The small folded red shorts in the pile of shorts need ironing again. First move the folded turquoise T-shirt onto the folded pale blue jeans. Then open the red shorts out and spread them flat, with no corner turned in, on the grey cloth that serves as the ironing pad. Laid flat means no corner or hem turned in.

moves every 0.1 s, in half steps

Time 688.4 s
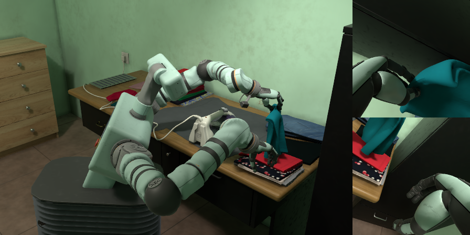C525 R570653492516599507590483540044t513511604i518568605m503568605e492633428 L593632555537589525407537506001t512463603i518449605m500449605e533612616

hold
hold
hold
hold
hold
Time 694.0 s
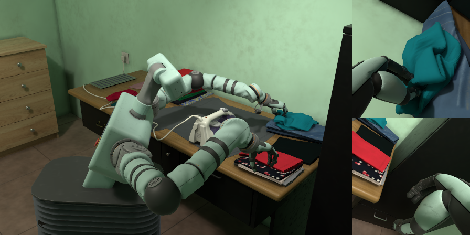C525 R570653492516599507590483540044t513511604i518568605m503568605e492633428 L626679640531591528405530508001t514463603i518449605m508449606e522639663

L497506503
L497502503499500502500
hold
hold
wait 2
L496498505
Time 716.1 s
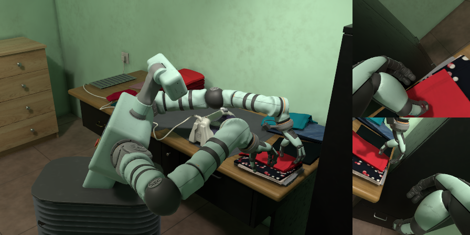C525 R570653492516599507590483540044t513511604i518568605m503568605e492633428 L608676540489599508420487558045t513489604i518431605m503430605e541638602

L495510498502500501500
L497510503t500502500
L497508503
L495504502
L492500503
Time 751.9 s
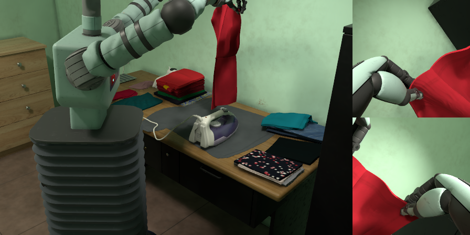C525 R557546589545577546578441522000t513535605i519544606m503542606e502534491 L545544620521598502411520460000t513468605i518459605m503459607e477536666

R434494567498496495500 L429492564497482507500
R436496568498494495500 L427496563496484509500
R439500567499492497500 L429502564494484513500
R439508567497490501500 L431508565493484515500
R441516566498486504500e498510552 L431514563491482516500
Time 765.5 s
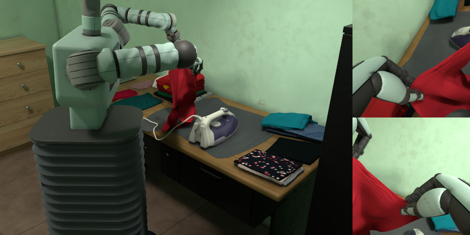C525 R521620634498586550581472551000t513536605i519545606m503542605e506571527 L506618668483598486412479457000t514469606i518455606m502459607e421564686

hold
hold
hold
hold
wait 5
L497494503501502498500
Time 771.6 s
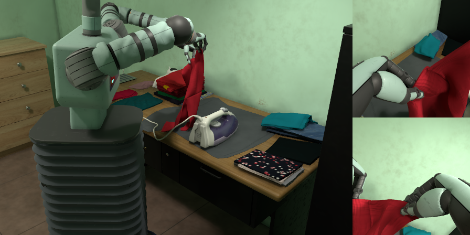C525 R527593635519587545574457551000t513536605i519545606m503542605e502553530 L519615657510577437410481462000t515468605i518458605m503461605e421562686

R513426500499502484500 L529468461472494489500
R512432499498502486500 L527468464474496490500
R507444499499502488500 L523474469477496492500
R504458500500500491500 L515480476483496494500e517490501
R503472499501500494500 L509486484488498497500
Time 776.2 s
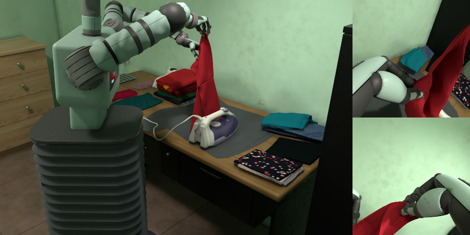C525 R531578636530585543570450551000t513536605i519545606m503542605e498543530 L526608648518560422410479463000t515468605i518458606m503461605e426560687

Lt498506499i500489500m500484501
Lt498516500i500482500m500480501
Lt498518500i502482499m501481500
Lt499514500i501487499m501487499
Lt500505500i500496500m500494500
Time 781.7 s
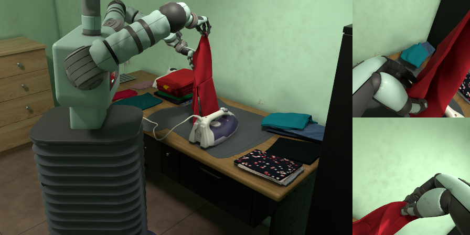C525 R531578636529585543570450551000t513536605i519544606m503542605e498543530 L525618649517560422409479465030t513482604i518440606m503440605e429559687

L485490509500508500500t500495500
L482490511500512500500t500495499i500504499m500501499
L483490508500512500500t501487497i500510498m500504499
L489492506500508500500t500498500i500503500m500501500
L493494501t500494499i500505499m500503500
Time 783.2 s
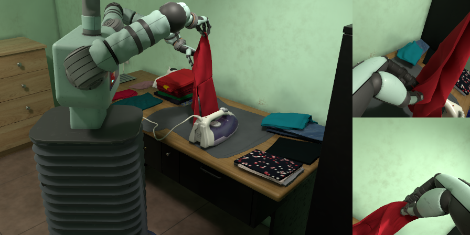C525 R531578636529585543570450551000t513536605i519544606m503542605e498543530 L522616652510560420406479473004t513469605i518453606m503453606e426562687

Lt500495500i500507500m500506500
Lt500494500i500507499m500506500
Lt500493500i500508498m500506500
Lt500493499i500505499m500503499
Lt502477490i498516493m501508495
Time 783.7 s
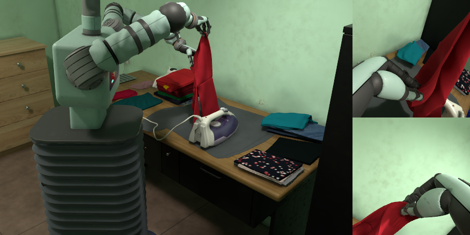C525 R531578636530585543570450551000t513536605i519544606m503542605e498543530 L522616652510560420406479473000t512469607i519456606m503458607e426562687

Lt505459479i495526485m502515491
Lt508450468i494533479m502519489
Li495533478
hold
Li493532479
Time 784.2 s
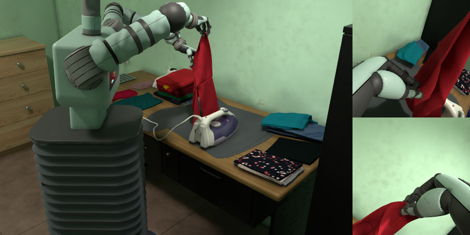C525 R531578636530585543570450551000t513536605i519544606m503542605e498543530 L522616652510560420406479473000t513467606i519457606m503462605e426562687

hold
hold
Li493532479
hold
Ri495467479
hold
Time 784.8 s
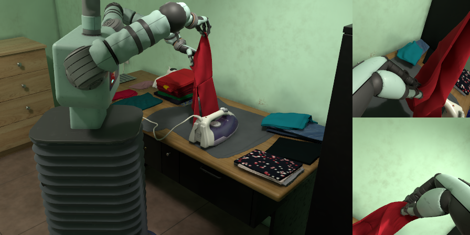C525 R531578636530585543570450551000t513536605i519544606m503542605e498543530 L522616652510560420406479473000t513466606i519457606m503462605e426562687

hold
hold
hold
L498496499
hold
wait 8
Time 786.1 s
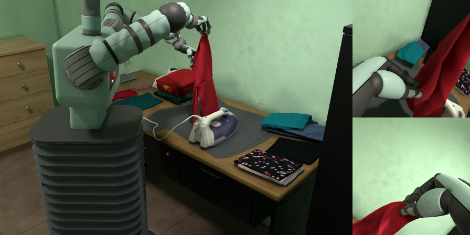C525 R531578636530585543570450551000t513536605i519544606m503542605e498543530 L522616652510560420406479473000t513466606i519457606m503462605e426562687

hold
L496494498
L492490503504498500500
L488484512508498502500
L480474524513496501500
L474464532519494502500
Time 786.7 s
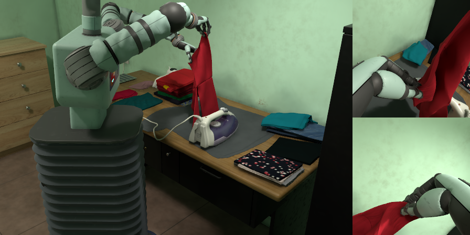C525 R531578636529585543570450551000t513536605i519544606m503542605e498543530 L519613656511566426407480469000t513466606i519457606m504463605e422562686

L470454537524494505500
L468446540527494508500
L472442542530496512500
L478440538532496512500
L483436532531496514500
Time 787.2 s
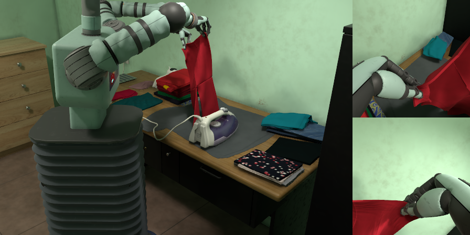C525 R531578636530585543570450551000t513536605i519544606m503542605e498543530 L512599669508584447411482459000t513466606i519457606m504463605e413558683

L486434526531498514500
L488432521532500517500
L491430516532500517500
L493434510528500515500
L495444506523500513500
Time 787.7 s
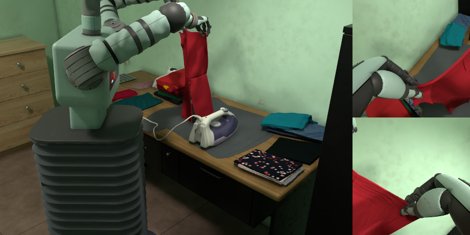C525 R531578636529585543570450551000t513536605i519544606m503542605e498543530 L509582675495596473413482453000t513466606i519457606m504464604e418552683

L496460505516500507500
L496474500511500505500
L496484498
L496492498502500501500
hold
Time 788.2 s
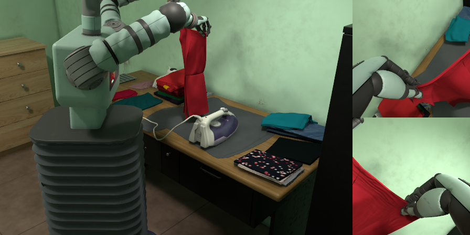C525 R531578636529585543570450551000t513536605i519544606m503542605e498543530 L509578676492597479414483452000t513466606i519457606m504464604e421551683

hold
hold
hold
hold
hold
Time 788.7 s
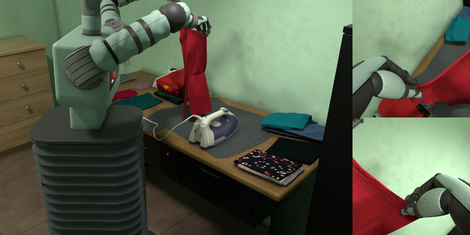C525 R531578636529585543570450551000t513536605i519544606m503542605e498543530 L509578676492597479414483452000t513466606i519457606m504464604e421551683

hold
hold
hold
hold
hold
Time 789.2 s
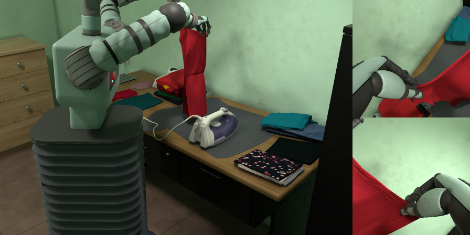C525 R531578636529585543570450551000t513536605i519544606m503542605e498543530 L509578676492597479414483452000t513466606i519457606m504464604e421551683

hold
hold
hold
hold
hold
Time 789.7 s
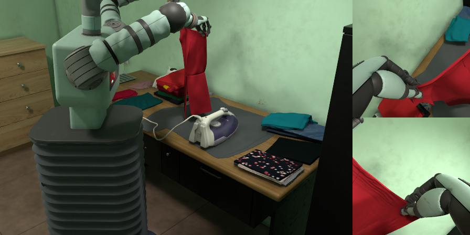C525 R531578636529585543570450551000t513536605i519544606m503542605e498543530 L509578676492597479414483452000t513466606i519457606m504464604e421551683

hold
hold
hold
hold
hold
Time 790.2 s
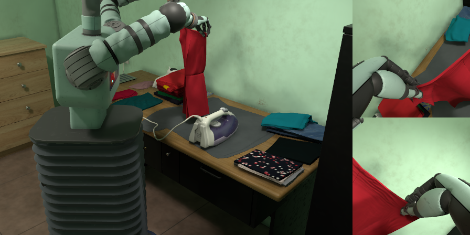C525 R531578636529585543570450551000t513536605i519544606m503542605e498543530 L509578676492597479414483452000t513466606i519457606m504464604e421551683

hold
hold
hold
hold
hold
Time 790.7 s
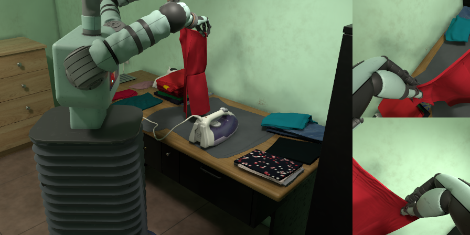C525 R531578636529585543570450551000t513536605i519544606m503542605e498543530 L509578676492597479414483452000t513466606i519457606m504464604e421551683

hold
Ri495467479
hold
hold
hold
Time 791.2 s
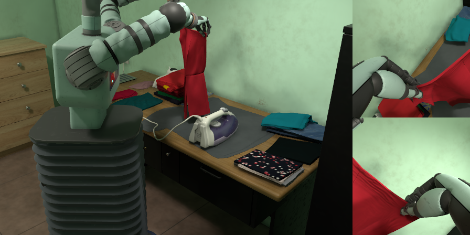C525 R531578636529585543570450551000t513536605i519544606m503542605e498543530 L509578676492597479414483452000t513466606i519456606m504464604e421551683

hold
hold
hold
hold
hold
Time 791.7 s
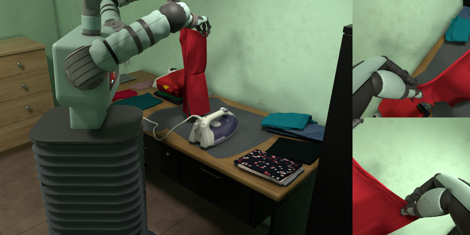C525 R531578636529585543570450551000t513536605i519544606m503542605e498543530 L509578676492597479414483452000t513466606i519456606m504464604e421551683

hold
hold
hold
hold
hold
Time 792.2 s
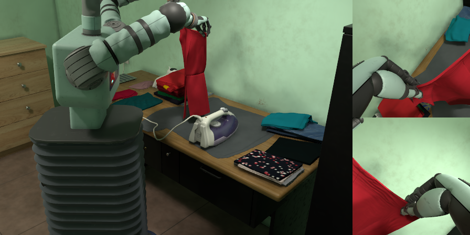C525 R531578636529585543570450551000t513536605i519544606m503542605e498543530 L509578676492597479414483452000t513466606i519456606m504464604e421551683

hold
hold
hold
hold
hold
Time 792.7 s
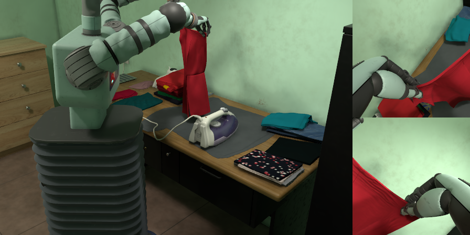C525 R531578636529585543570450551000t513536605i519544606m503542605e498543530 L509578676492597479414483452000t513466606i519456606m504464604e421551683

hold
hold
hold
hold
hold
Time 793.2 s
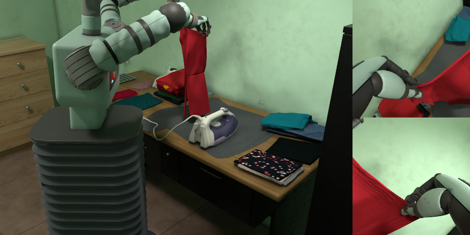C525 R531578636529585543570450551000t513536605i519544606m503542605e498543530 L509578676492597479414483452000t513466606i519456606m504464604e421551683

hold
hold
hold
hold
hold
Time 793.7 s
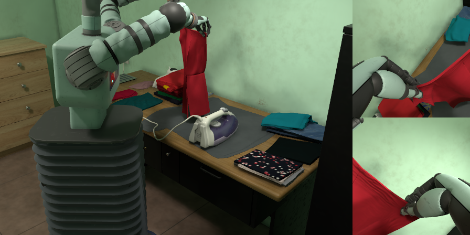C525 R531578636529585543570450551000t513536605i519544606m503542605e498543530 L509578676492597479414483452000t513466606i519456606m504464604e421551683

hold
hold
hold
hold
hold
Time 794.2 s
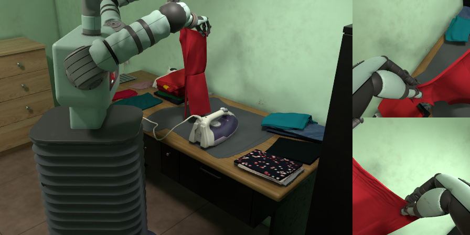C525 R531578636529585543570450551000t513536605i519544606m503542605e498543530 L509578676492597479414483452000t513466606i519456606m504464604e421551683

hold
hold
hold
hold
hold
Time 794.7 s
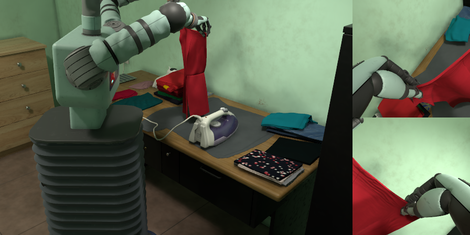C525 R531578636529585543570450551000t513536605i519544606m503542605e498543530 L509578676492597479414483452000t513466606i519456606m504464604e421551683

hold
hold
hold
hold
hold
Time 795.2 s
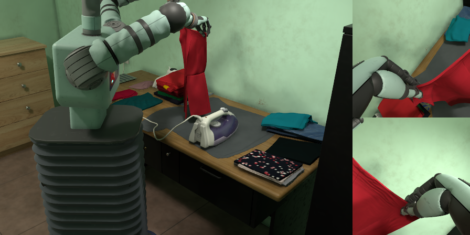C525 R531578636529585543570450551000t513536605i519544606m503542605e498543530 L509578676492597479414483452000t513466606i520456606m504464604e421551683

hold
hold
hold
hold
hold
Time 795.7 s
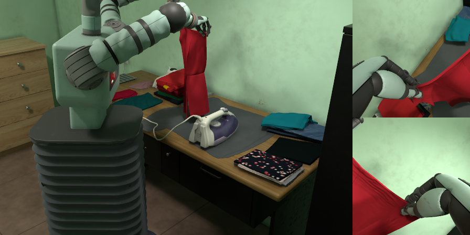C525 R531578636529585543570450551000t513536605i519544606m503542605e498543530 L509578676492597479414483452000t513466606i520456606m504464604e421551683

hold
hold
hold
hold
hold
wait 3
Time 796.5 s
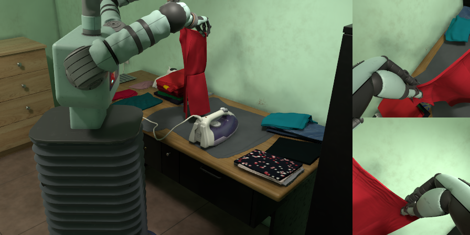C525 R531578636529585543570450551000t513536605i519544606m503542605e498543530 L509578676492597479414483452000t513466606i520456606m504464604e421551683

hold
hold
hold
hold
Ri495467479
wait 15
R494496495499502502500 L494496495e503508503
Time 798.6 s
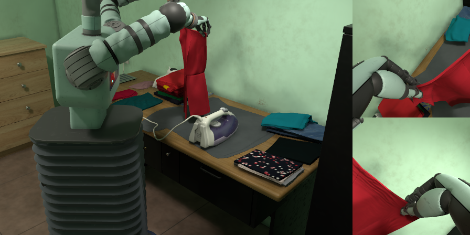C525 R531578636529585543570450551000t513536605i519544606m503542605e498543530 L509578676492597479414483452000t513466606i520456606m504464604e421551683

R487496490500504504500 L491496491501502503500e497508503
R481496485499506511500 L483496488
R474496479498508514500 L476496485501502503500
R469496477499510517500 L472496480500504504500
R463498474499510522500 L467496476499504506500
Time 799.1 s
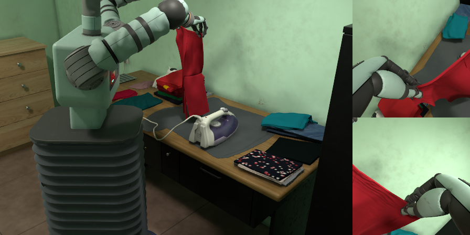C525 R526578632523588541578458547000t513536605i519545606m503543605e497539528 L504578673489597480414481453000t513466606i520456606m504464604e418552683

R464496473498512523500 L466496478
R464496473496514522500 L468496479500502504500
R463498474496514522500 L468496479499502506500
R465496475494516522500 L468496479499502506500
R465496475494518523500 L468496479499500506500
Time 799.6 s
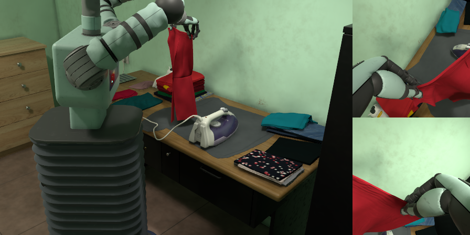C525 R516578626509593537590477536000t513536605i519545606m503542605e495535526 L496578668484597480414477455000t513466606i520456606m504464604e413552681

R463498474494518523500 L468498479498500508500e486504496
R465500475492520523500 L468498479498498508500i493533479e486504496
R466498478490520522500 L469498481499498506500e485500493
R468498479493518521500 L473498483499498506500e485498493
R473498481494516517500 L476498485e489500495
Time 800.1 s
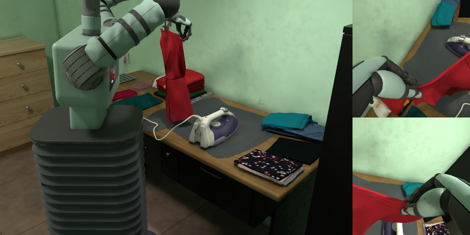C525 R507579620494595530598499520000t513536605i519545606m503542605e493531526 L488578663478595479416471454000t513466606i519456606m504464604e409552679

R481498485494510513500 L483498488498500504500
R487496490496506509500 L488496492498500504500
L494496495
R497498497
R497498497i495467479
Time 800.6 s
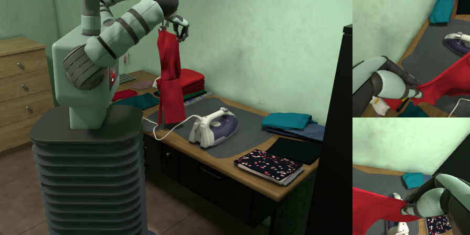C525 R504579618489595528599507515000t513536605i519545606m503542605e492530527 L485578661476595479417469454000t513466606i519456606m504464604e408552679

hold
hold
hold
hold
hold
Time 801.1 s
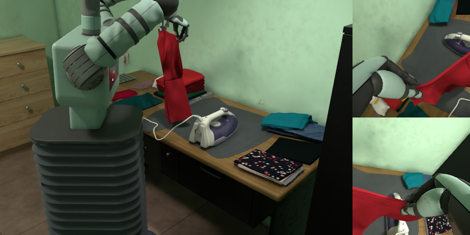C525 R504579618489595528599507515000t513536605i519545606m503542605e492530527 L485578661476595479417469454000t513466606i519456606m504464604e408552679

hold
hold
hold
hold
hold
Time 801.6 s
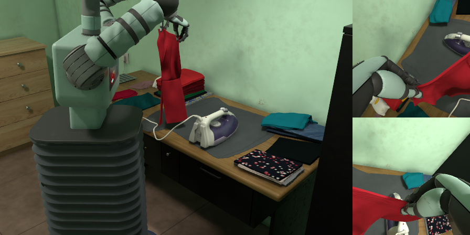C525 R504579618489595528599507515000t513536605i519545606m503542605e492530527 L485578661476595479417469454000t513466606i519456606m504464604e408552679

hold
hold
hold
hold
hold
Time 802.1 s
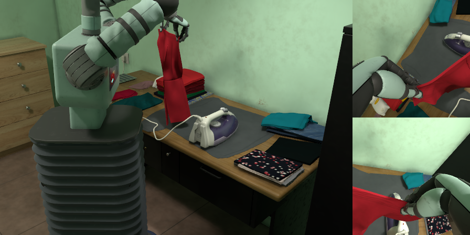C525 R504579618489595528599507515000t513536605i519545606m503542605e492530527 L485578661476595479417469454000t513466606i519456606m504464604e408552679

hold
hold
hold
hold
hold
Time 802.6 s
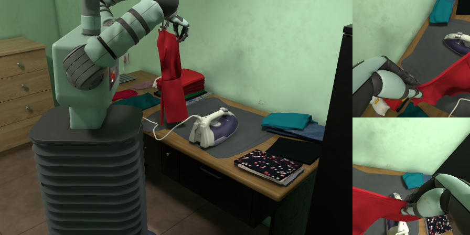C525 R504579618489595528599507515000t513536605i519545606m503542605e492530527 L485578661476595479417469454000t513466606i519456606m504464604e408552679

hold
hold
hold
hold
hold
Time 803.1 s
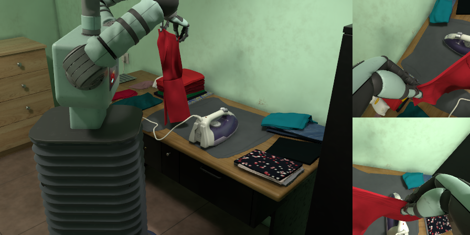C525 R504579618489595528599507515000t513536605i519545606m503542605e492530527 L485578661476595479417469454000t513466606i519456606m504464604e408552679

hold
hold
hold
hold
hold
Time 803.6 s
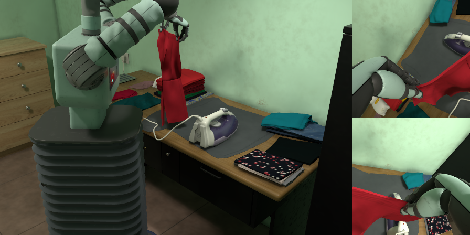C525 R504579618489595528599507515000t513536605i519545606m503542605e492530527 L485578661476595479417469454000t513466606i519456606m504464604e408552679

hold
hold
hold
hold
hold
